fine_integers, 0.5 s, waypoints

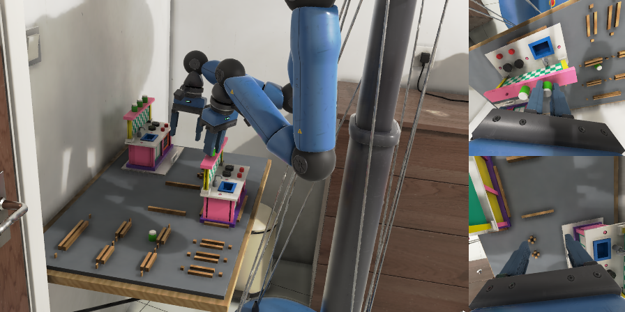R 425 -150 923, 7 18 -98, 100 -1 6, 70. L 297 54 974, 18 -10 -98, 50 87 0, 18. Base. Camera 36 1354 1536, 14 -91 -40, -98 -18 7
42506,-15011,92264,-21622,-21517,-2630,7032,29717,5355,97404,7636,28401,-761,1832,0,0,0

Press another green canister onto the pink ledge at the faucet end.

42493,-15004,92218,-21523,-21589,-2550,7032,29706,5336,96716,7572,28383,-717,16,0,0,0
